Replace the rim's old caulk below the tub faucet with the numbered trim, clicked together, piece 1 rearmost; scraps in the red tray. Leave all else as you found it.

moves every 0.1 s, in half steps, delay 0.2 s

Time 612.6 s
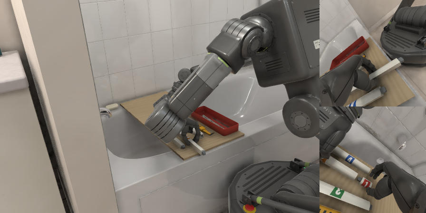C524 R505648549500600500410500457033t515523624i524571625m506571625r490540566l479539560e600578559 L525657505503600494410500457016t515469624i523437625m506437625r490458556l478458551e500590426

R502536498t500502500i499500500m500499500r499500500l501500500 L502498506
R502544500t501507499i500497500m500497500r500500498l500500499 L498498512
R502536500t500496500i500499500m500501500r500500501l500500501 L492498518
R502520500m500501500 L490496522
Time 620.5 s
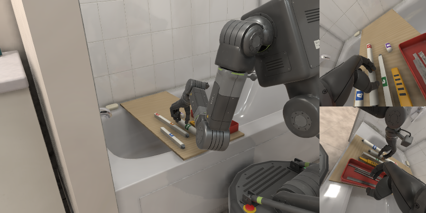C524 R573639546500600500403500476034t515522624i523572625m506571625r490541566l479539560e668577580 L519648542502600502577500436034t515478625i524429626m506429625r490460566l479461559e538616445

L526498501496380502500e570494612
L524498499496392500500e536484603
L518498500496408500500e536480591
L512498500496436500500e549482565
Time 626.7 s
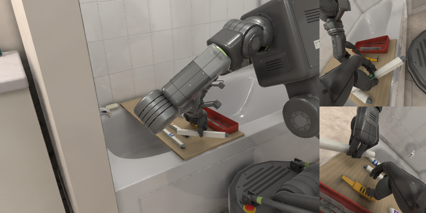C524 R532645536501600500415500448034t515522624i523572625m506571625r490541566l479539560e625579576 L538644501505600497457499410016t515469624i524437625m507437625r490457556l478458551e494574413

R436508483 L511496466498570498500
R460504489 L508498480498548498500
R482502496 L504504490500526500500
L500518498500510500500
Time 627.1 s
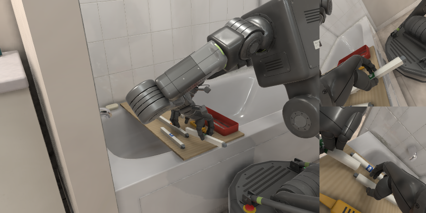C524 R517647532500600500415500448034t515522624i523572625m506571625r490541566l479539560e610580567 L539644493504600495419500442016t515469624i524437625m507437625r490457556l478458551e489568417

L500534498
L502552500t503482494i498510497
R502498498 L502554500
L502544500
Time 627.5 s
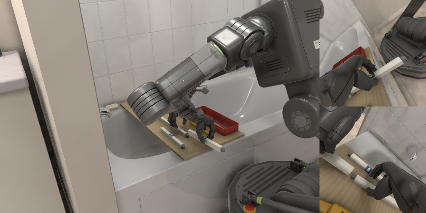C524 R515648532500600500415500448034t515522624i523572625m506571625r490541566l479539560e608581565 L540648493504600494415500448016t515469624i524437625m507437625r490457556l478458551e490570419

L502524500
L502508500
hold
L500498500
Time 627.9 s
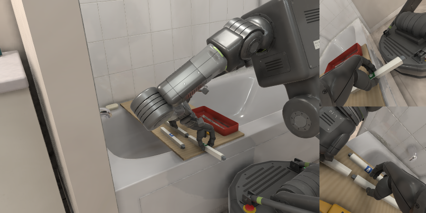C524 R515648532500600500415500448034t515522624i523572625m506571625r490541566l479539560e608581565 L540656493504600494415500448016t516469624i523437625m507437624r490457556l478458551e491575420

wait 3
R502496500
R504496500
L504496502
hold
hold
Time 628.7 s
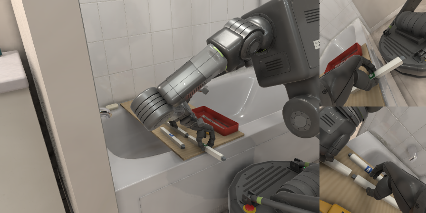C524 R515648532500600500415500448034t515522624i523572625m506571625r490541566l479539560e608581565 L539656493504600494415500448016t516469624i523437625m506437624r490457556l478458551e491575420

L500498498
hold
R502500500500502500500 L500498502
R504506500t500502500i500498500m500498500 L498498506
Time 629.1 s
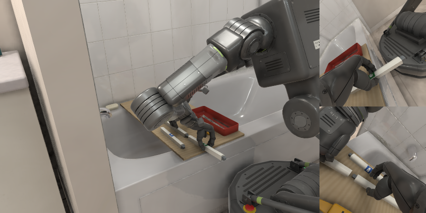C524 R516648532500600500415500448034t515522624i523572625m506571625r490541566l479539560e608581565 L540656493504600494415500448016t516469624i523437625m506437624r490457556l478458551e492575420

R506520498500502500500t500503500 L496498512
R506534498500502500500t500501500 L492498516
R504538498t500504499i500498499m500498499 L490498520
R502534500t500500501i500499500m501500500e494510486 L488498520
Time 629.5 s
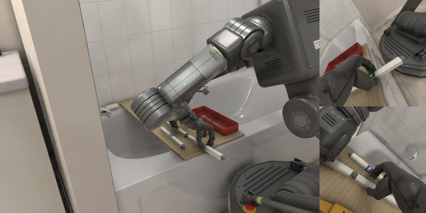C524 R516649532500600500414500449033t515523624i523571625m506570625r490541566l479539560e608582564 L539656493504600494415500448016t516469624i523437625m506437624r490457556l478458551e492576421

R502522498t500500501 L492498516
Rt500499500m500501500 L496496510
L498496506
R502498500
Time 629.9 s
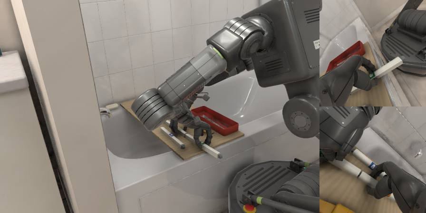C524 R516656532500600500414500449029t515525625i523569625m507569625r490541566l479539560e608584562 L537656497504600494415500448016t516469624i523437625m506437624r490457556l478458551e491577423

hold
Lt501482494m499507498
hold
Rt500504500i500495500m500496500 Lt502471488i498516494m499512495r500500501
Lt506456476i497525489m499520490
Ri500495500m500496500 Lt507451469i496528486m499523487
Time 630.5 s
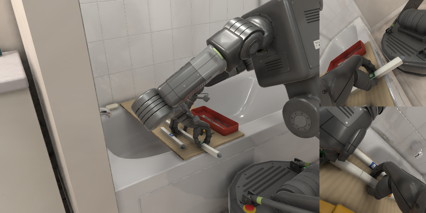C524 R516657531500600500414500449030t515525624i523569625m506569625r490541566l479539560e608584562 L537656498504600494415500448016t516469624i523437625m506437625r490457556l478458551e491577424

Rt500503500i501500500m500496500 Li498529486m500524488
Rt500503500m500496500 Lr500500499
Rt500503500i500501500m500496500 Li497529486m499524487
Rt501516495i498490497m500493497r500500499l500500499
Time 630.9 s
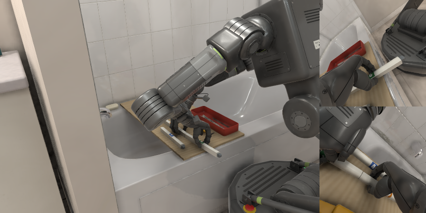C524 R516657531500600500414500449022t515528624i523565626m506565625r490541566l479539560e608584562 L537656498504600494415500448015t515467624i521437625m505437624r490457557l478458551e491577424

R504498496t504535484i497480493m499483491r500500497l500500498 L500498502
R506498492t508549469i496473488m498475485l501500497 L498498506
R510498484t508547470r500500497 L494498514
R512496480t508547470i496473488m498475486r500500497l501501497 L490498520
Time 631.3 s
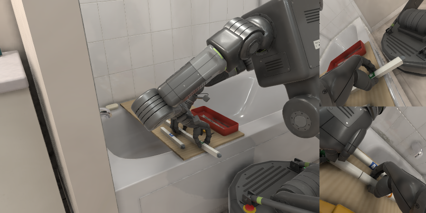C524 R516657531500600500414500449017t515531624i523563625m506563625r490541565l479539559e608584562 L536656498504600494415500448015t516467624i523437625m508437625r490457556l478459551e491577424

R515498472m497474486r500500497 L485496526
R515498470i496473488r500500497l500500498 L483494526
Rt510547470m499475486r500500497l500500498 L483494524t505452468i495527487
hold
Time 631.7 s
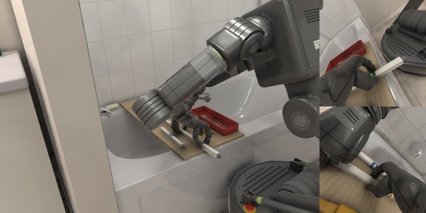C524 R517657531499600501413500450015t513533623i521563625m506563625r490540561l479540555e609584563 L536657499505600492414500449015t518467624i524437625m509437625r490457556l478459551e492578425

hold
R508500478r500501498l500501498 L488494518
R502498488 L492494508
R498498494 L496494500
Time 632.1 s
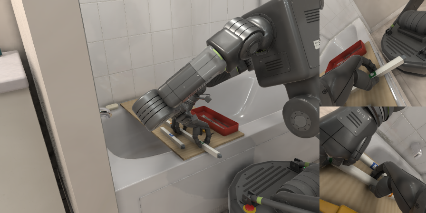C524 R518657530499600501413500451015t511533623i523563625m504563625r490540558l479540553e610584563 L536657500505600492414500449014t520467624i526437625m509437625r490457556l478459551e492578426

R496498500r499501499l500501499 L500494494
R496498504 L504494494
hold
Rr500502499 L504496496
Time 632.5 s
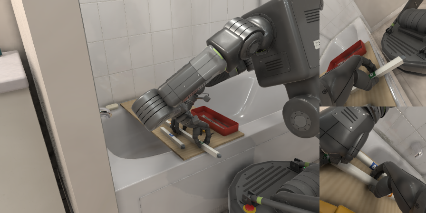C524 R517657531500600500414500450015t513533623i523562625m504563625r490541557l479541551e609584562 L536656499504600494414500448014t518467624i526437625m509437625r490457556l478459551e492578424

hold
hold
Rt506541478i497478491m500479490
Rt502517494i499491497m501492497 Lt506456475i495524490m497522489l500499499
R500496504t500499500i499500500m501500500r500499500 Lt505463481i495520492m497518491
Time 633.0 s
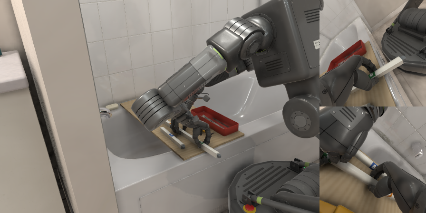C524 R517657531500600499414500449015t514533623i524562625m504563625r490543556l478542551e608584562 L536656499503600495415500448014t517467624i525437625m508437625r490457556l478459551e492577424

R502494502i499502500m503501500 Lt504469486i495516494m500515493
R502492502t499499500i499502500m501502500 Lt503473488i496514495m504513494
R502484502t499499500i500502500m501502500 Lt503476490i498514495m501512495
R500464500t499495500i499505500m501505500r500500501l500500501 Lt502477492i498513496m500511496
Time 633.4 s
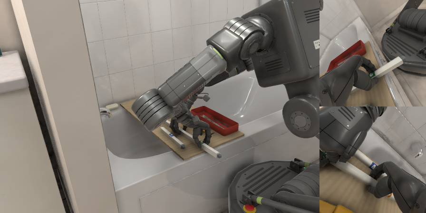C524 R517656531500600500414500449020t514530624i524564625m504565625r490543556l478542551e608584562 L536656498504600494415500448015t517467624i523436625m505437625r490457556l478458550e492577424

R504440498t500492500i500508500m501508500r500498503l501498503 Lt501479492i498512496m500510496
R516424500t501493500i500506500m501506500r500498506l500498505e515464538 L502496500t501479493i498511497m500509496
R538420505i500502500m501502500r500499504l500499503 L500492502t501480493
R572440512t501499500m501499500r500500502l500500502 L494488512
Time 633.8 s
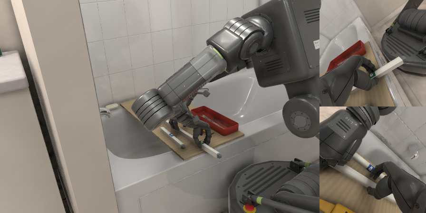C524 R517649531500600500414500449032t514524624i524571625m505571625r490541558l479540553e609582564 L536656498504600494415500448016t518468624i524436625m505437625r490457556l478458550e492577424

R604464518r500500502l501500502 L485486526500502500500t501481494i498510497
R632486525500502500500 L469488549500504500500m500508497
R645494525r500500502l500500502e631494549 L457492569500506500500
R638500523500504498500r500500502l500500502e625492539 L442496589500506500500
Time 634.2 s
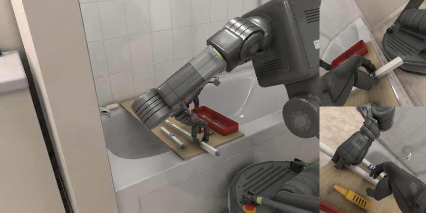C524 R531639534500600500414500449035t515522624i524572625m506572625r490541562l479540556e620577575 L535655501504600494414500449016t518468624i524436626m506437625r490457556l478458550e491577425

R614498518498504498500r500500502e606490524 L436496599500506500500
R578500512498504498500r500500502l500500502e574494512 L430496607500506500500
R548498507r500500502 L430496607500508502500
L434498603500508502500e510510610
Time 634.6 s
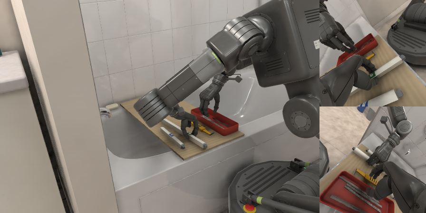C524 R555639538500600500412500452035t515522624i524572625m506571625r490541564l478539558e643576582 L523654518504600494412500452016t518468624i524436626m506437625r490457556l478458550e491582437

R508500500 L438498597500508502500e512504610
L448502581t500481493e516500596
L463508557502504500500t500486496i499508498m500506498e518502576
L479510532t500495498i500503499m500502499
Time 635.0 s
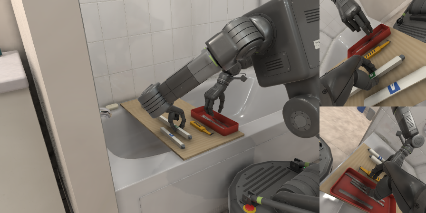C524 R559639539500600500412500452035t515522624i524572625m506571625r490541566l478539559e649575583 L511654537503600493410500456016t518468624i524436626m506437625r490457556l478458550e493584457

L490506514t500501500i500499500m500499500
Lt500501500i500499500
L500496500500500502500t500501500i500498500m500498500
Lt500502500i500498500m500498500
